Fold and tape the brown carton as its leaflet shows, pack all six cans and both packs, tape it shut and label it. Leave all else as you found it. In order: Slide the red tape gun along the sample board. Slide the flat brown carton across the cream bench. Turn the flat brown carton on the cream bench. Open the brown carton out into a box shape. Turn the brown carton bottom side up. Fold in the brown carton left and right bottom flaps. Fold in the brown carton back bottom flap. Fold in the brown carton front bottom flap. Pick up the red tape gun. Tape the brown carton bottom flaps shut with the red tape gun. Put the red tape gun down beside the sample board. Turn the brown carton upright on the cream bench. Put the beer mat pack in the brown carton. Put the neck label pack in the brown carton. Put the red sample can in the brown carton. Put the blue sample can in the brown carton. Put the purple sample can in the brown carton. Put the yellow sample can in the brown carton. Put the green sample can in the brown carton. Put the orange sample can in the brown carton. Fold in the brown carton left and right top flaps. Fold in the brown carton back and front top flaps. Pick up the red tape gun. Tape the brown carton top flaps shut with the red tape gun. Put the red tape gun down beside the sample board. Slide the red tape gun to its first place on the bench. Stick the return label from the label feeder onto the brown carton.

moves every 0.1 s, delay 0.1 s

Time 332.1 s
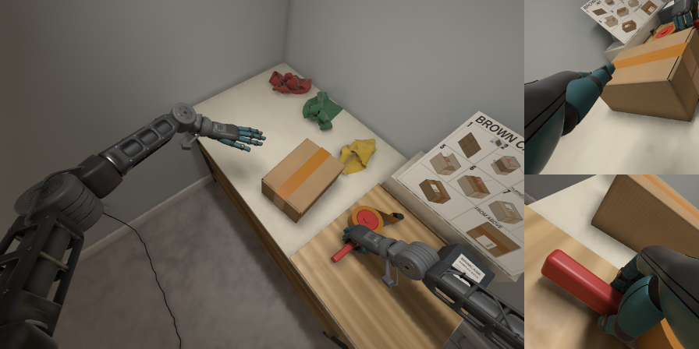C562 R580687283500600500439500579016t516531624i521562625m504562625r488562622e632595195 L476657358528596502404528494028t556396575i526359600m504347602r482356598e402596281 E510562

R521502514
R514502510
R510502507t501522492i499487495m500493497r500496499
R505502503t500508498i500495499m500498499r500499500
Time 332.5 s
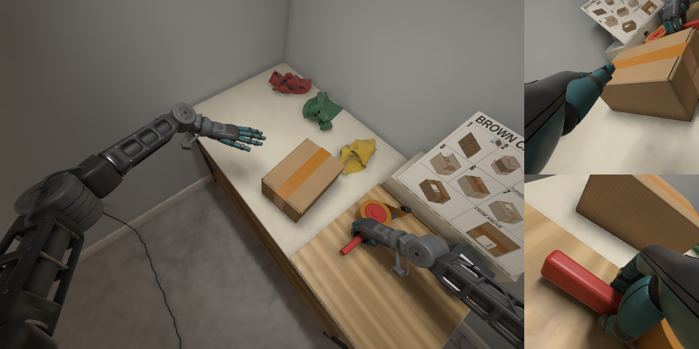C562 R587688287500600500439500579016t516531624i521562625m504562625r488562622e631596197 L476657358528596502404528494028t556396575i526359600m504347602r482356598e402596281 E510562

R502501501t500499500i500501500m500501500r500501500
Rt500497500i500503500m500503500r500504500
Rt500496500i500505500m500505500r500505500
Rt500486500i500516500m500514500r500510500
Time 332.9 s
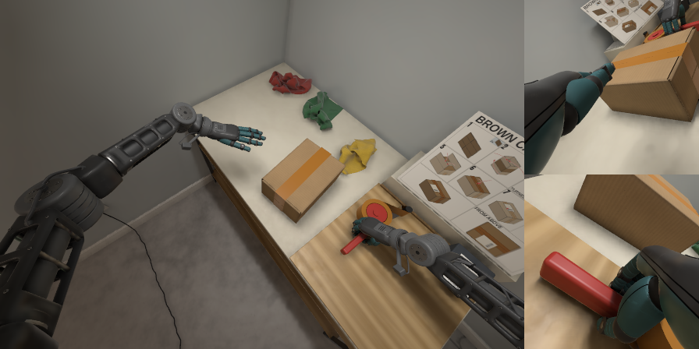C562 R587688288500600500439500579023t516527624i521565626m504565625r488565622e631596197 L476657358528596502404528494028t556396575i526359600m504347602r482356598e402596281 E510562

Rt499487500i500513500m500512500r500511500
Rt499491500i500508500r500510500
Rt499498500
hold
